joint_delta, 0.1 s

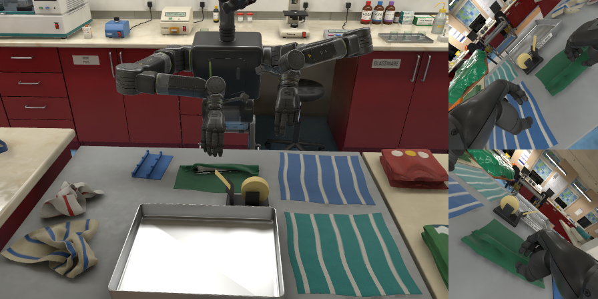R joints 105 22 -96 114 -139 87 -86, 535 -8 866, 24 1 -97, 97 2 24, 19, tips 15 32 123, 21 64 125, 4 66 125, -13 66 122, -28 68 110. L joints -42 125 63 121 78 -63 62, 497 198 936, 0 0 -100, -99 14 0, 34, tips 15 -22 124, 24 -71 126, 6 -71 125, -10 -40 66, -21 -39 59. Torso joints 169. Base. Camera 1634 68 1520, -86 -4 -51, -5 100 0

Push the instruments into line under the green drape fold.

R488485475510431508532496t500506499i500497500m501499500r500497500l500497500 L500500500500500500500501t500500500i500501500m500500500r500500500l500500500 B500500500
